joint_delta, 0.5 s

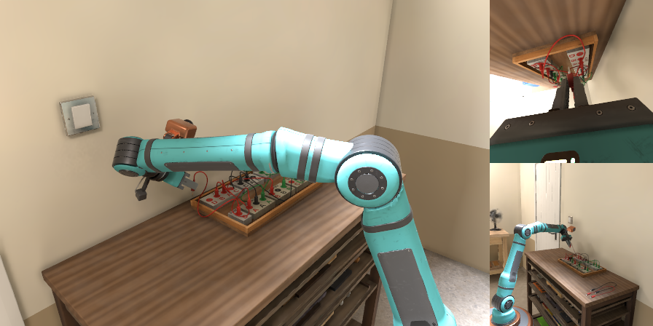R joints -39 18 81 -46 103 113, 705 324 139, 19 -74 -64, 97 25 0, 11. Base. Camera -187 695 632, 77 -48 -41, -54 -84 -1

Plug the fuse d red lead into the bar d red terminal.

R519524492373519471489 B500500500
